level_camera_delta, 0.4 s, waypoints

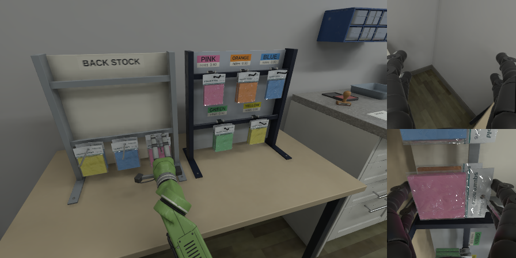R -124 389 569, -29 0 96, 0 -100 0, 112, tips 18 -64 147, 18 64 148, -18 65 147, -18 -63 147. L -608 138 149, -87 20 44, 40 -21 89, 126, tips 18 74 147, 18 -74 147, -18 -74 147, -18 74 147. Base. Head -5 27. Camera 508, 0 46 89, 100 0 0

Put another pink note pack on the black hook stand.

R540478390500500500485t500512502i500479503m500479503r500520503 L500500500 B500500500 E499500
